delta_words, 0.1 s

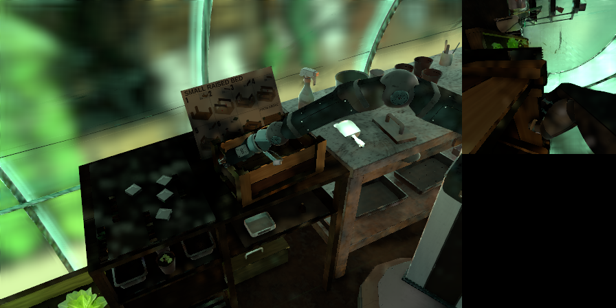R -80 779 948, -34 71 61, -89 -4 -45, 7, tips 15 36 124, 24 57 125, 6 58 124. Base. Camera 908, -6 62 78, 100 10 0

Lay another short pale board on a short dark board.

R down 1 tipaway 0 close 7t501500500i500499500m500499500 B500500500
